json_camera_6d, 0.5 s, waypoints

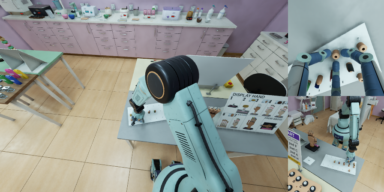R -39 185 770, 0 60 80, -62 -62 47, 27, tips 0 -21 146, 18 10 146, -19 11 147. Base. Camera 763, 0 -59 -81
{"arm": {"position": [-0.039, 0.185, 0.770], "rotation": [-0.781, 0.501, -0.374, -0.625, -0.624, 0.469], "gripper": 0.027, "thumb": [0.000, -0.021, 0.146], "index": [0.018, 0.010, 0.146], "middle": [-0.019, 0.011, 0.147]}, "base": [0.000, 0.000, 0.000]}

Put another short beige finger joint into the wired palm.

{"arm": {"position": [-0.039, 0.186, 0.771], "rotation": [-0.775, 0.509, -0.374, -0.632, -0.625, 0.459], "gripper": 0.015, "thumb": [0.000, -0.015, 0.147], "index": [0.012, 0.007, 0.147], "middle": [-0.012, 0.007, 0.147]}, "base": [0.000, 0.000, 0.000]}
